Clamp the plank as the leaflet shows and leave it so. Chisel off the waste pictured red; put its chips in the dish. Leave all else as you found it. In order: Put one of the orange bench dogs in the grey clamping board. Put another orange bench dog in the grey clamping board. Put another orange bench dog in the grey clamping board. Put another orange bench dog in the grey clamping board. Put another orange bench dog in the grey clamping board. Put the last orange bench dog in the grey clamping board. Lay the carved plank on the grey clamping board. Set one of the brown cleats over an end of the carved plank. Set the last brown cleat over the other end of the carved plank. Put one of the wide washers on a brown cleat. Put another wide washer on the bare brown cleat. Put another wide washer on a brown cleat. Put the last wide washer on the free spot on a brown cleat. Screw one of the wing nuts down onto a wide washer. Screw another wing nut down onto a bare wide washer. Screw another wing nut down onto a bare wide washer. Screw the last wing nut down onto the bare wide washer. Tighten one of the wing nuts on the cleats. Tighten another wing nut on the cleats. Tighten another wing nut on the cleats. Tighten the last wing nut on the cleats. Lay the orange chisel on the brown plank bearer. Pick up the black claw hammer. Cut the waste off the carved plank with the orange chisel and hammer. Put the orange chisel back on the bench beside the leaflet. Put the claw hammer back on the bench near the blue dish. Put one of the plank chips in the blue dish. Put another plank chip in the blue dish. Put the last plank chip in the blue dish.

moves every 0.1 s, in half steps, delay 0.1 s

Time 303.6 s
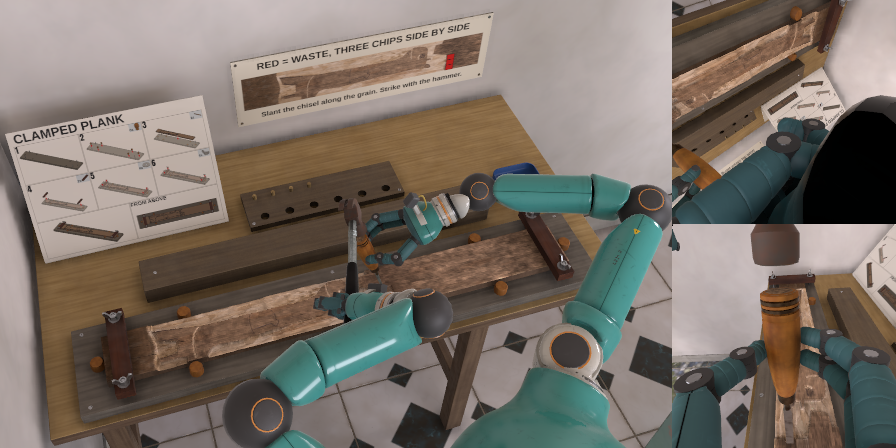C550 R511796478413538470469502595024t500478645i512519646m488520646e635768480 L491780437434560546427435478000t500503639i512533561m488532560e469741367

Lm500455460
R501504498
R500500500 Lm500457460
Lm500458458
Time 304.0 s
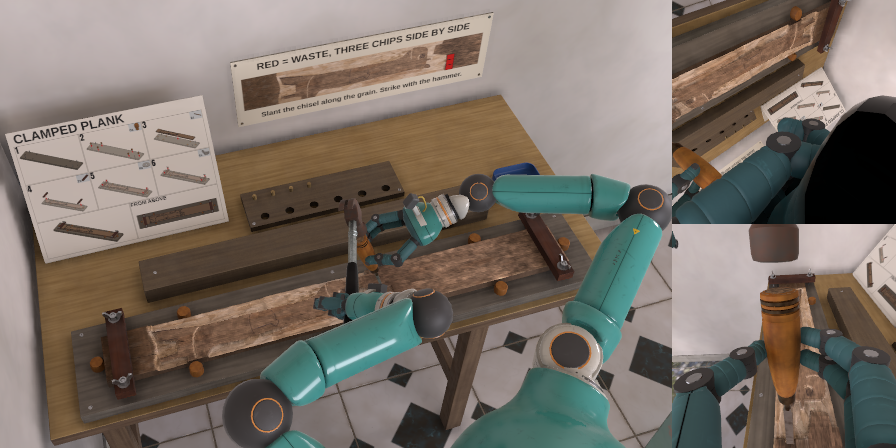C550 R510796478412538470469501595024t500478645i512519646m488520646e635768480 L491780437434560546427435478000t500503639i512533561m488532559e469741367

Lm500455460
Lm500457460
hold
Lm500455460
R503498499 L498492499507500497500
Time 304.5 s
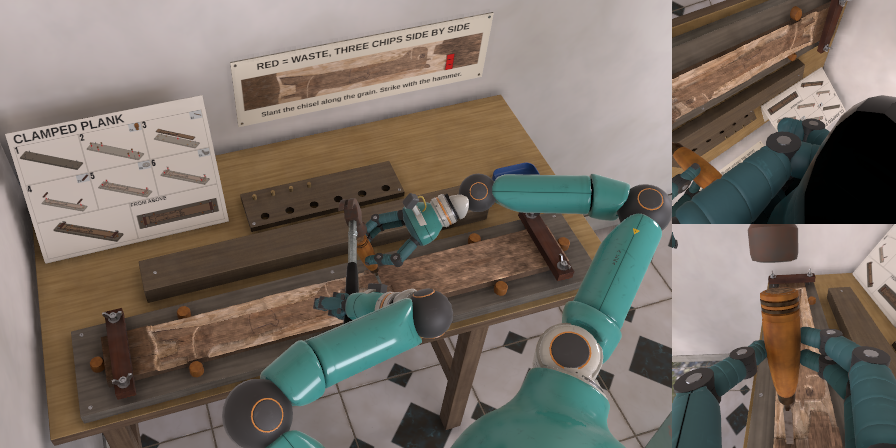C550 R510796478413538470469502595024t500478645i512519646m488520646e635768480 L491780437434560546427435478000t500503639i512533561m488532559e469741367

L493476496514498497500m500457460
R501500498 L486456493521494497500m500458458
L480440491527492496500m500455460
L475430490532492495500m500457460
